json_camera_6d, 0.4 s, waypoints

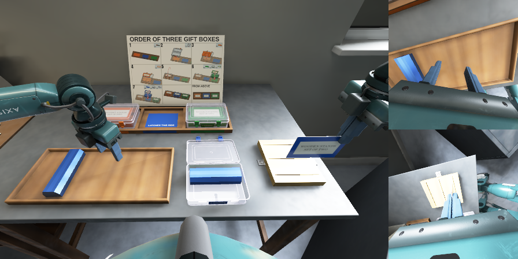R 356 19 412, 0 73 68, 2 68 -73, 1. L -249 67 512, -2 69 72, 89 34 -30, 56. Base. Head 0 43. Camera 475, 0 -73 -68
{"right": {"position": [0.356, 0.019, 0.412], "rotation": [1.000, -0.015, 0.010, 0.017, 0.682, -0.731], "gripper": 0.001}, "left": {"position": [-0.249, 0.067, 0.512], "rotation": [0.449, -0.640, 0.623, 0.893, 0.336, -0.298], "gripper": 0.056}, "base": [0.000, 0.000, 0.000], "head": [-0.001, 0.750]}

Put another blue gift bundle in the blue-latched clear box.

{"right": {"position": [0.356, 0.019, 0.413], "rotation": [1.000, -0.015, 0.010, 0.017, 0.681, -0.732], "gripper": 0.001}, "left": {"position": [-0.391, 0.069, 0.538], "rotation": [-0.003, -0.694, 0.720, 1.000, -0.005, -0.002], "gripper": 0.056}, "base": [0.000, 0.000, 0.000], "head": [0.000, 0.749]}
